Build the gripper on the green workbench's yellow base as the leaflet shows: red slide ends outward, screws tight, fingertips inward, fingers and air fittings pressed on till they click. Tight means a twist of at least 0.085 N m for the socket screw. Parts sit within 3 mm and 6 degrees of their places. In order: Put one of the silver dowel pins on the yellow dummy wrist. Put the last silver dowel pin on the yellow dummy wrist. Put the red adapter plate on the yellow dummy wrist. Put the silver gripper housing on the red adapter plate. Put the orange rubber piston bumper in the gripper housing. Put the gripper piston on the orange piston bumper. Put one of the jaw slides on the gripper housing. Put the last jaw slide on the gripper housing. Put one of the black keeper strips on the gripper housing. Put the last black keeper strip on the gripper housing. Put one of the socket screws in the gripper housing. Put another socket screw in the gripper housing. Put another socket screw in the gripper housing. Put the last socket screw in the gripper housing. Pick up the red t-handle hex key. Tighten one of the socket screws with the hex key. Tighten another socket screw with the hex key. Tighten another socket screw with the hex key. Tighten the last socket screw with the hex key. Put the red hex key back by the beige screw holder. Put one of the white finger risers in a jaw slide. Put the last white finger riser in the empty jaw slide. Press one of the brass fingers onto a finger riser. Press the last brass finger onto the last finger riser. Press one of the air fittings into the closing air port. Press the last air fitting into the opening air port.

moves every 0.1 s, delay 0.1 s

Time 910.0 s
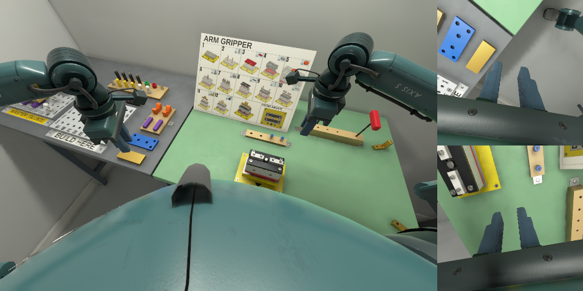C556 R563597330501600501531499595021e620554283 L438598314500600500513500401024e378536269 E494555

B503492501
hold
hold
hold
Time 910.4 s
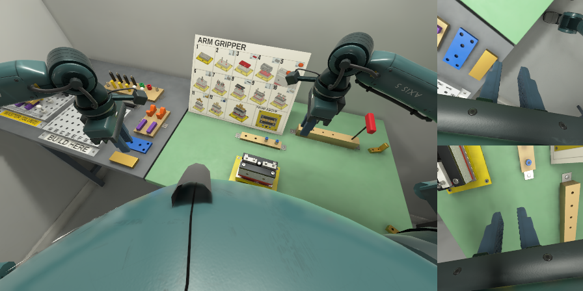C556 R563597330501600501531499595021e620554284 L438598314499600500513500401024e379536269 E494555

hold
hold
hold
hold
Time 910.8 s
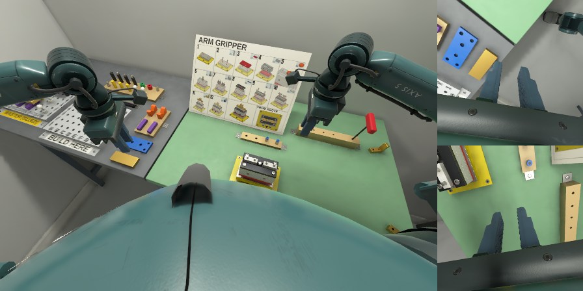C556 R563597330501600501531499595021e620554283 L438598314500600500513500401024e379536269 E494555

R519500502
R538500504500502500503
R548500505500515500500
R547500505500528500504
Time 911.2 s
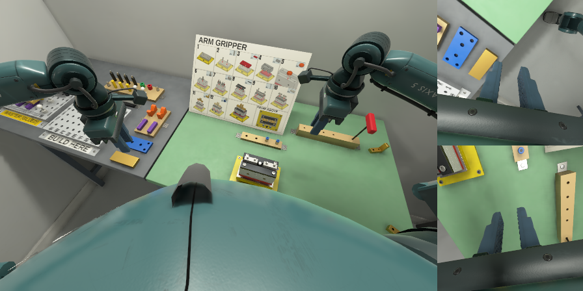C556 R573597331501600501534499594024e624552279 L438598314500600500513500401024e379536269 E494555

R547500505500537500500
R545500505500541500500
R545500505500543500500
R544500505500542500504
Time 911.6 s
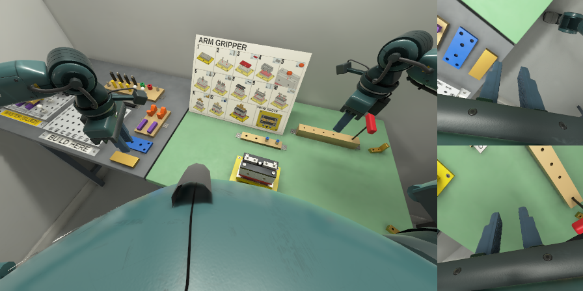C556 R593597334500600500578500563025e629547270 L438598314500600500513500401024e379536269 E494555

R544500506500541499500
R544500506500542499500
R545500505500542500500
R544500504501541500503
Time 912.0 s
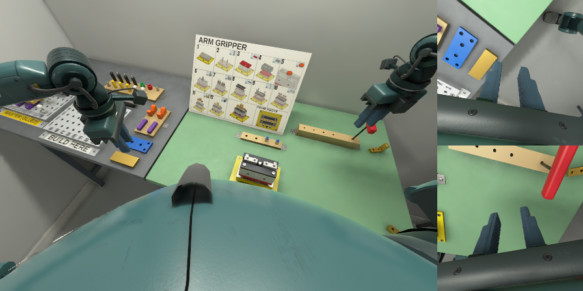C556 R609597336500600500599500513029e631543265 L438598314500600500513500401024e379536269 E494555

R544500505501541499500
R544502505500542499500
R543507505500542500500
R540514505500542499503
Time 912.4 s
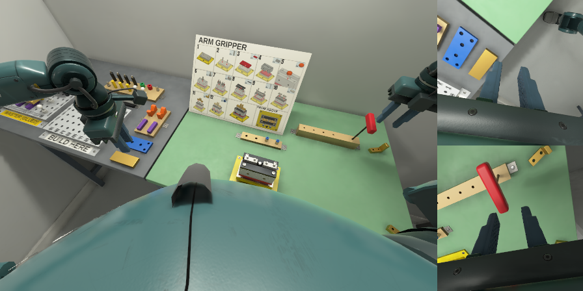C556 R628597338500600501589500454032e632542263 L438598314500600500513500401024e379536269 E494555

R535524504500542499500
R527533503500542499500
R517540502500542499500
R510542501500539499503
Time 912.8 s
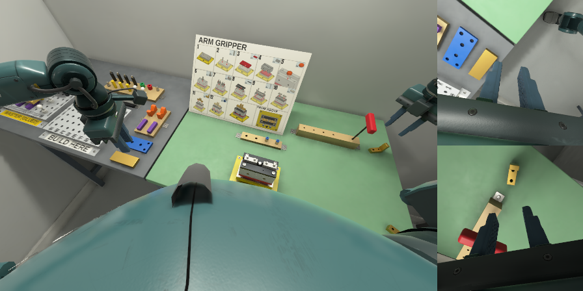C556 R643608340500600500539500408035e631546266 L438598314500600500513500401024e379536269 E494555

R506541501501525500500
R503535500501510500500
R501522500
hold
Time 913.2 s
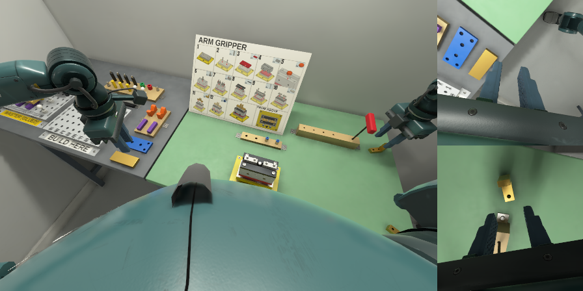C556 R646623340500600501509501400038e629552269 L438598314500600500513500401024e379536269 E494555

hold
R500499500
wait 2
R509510501500501500500e497502507
R518520501
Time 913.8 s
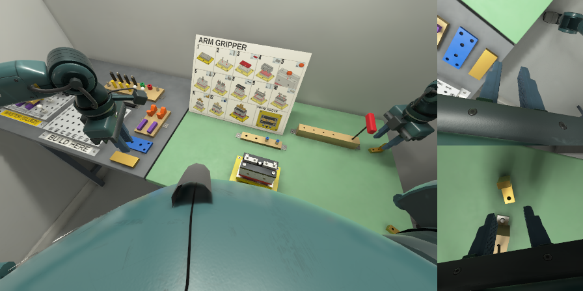C556 R646625340500600501509501400038e628552269 L438598314500600500513500401024e379536269 E494555

R515526501499501500500
R506527500
R500522500
R500515500
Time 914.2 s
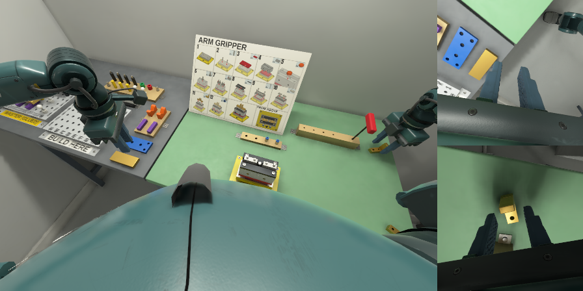C556 R651634341500600500508500400038e625557274 L438598314500600500513500401024e379536269 E494555

R500507500
hold
R500500500
R501500500500500500462
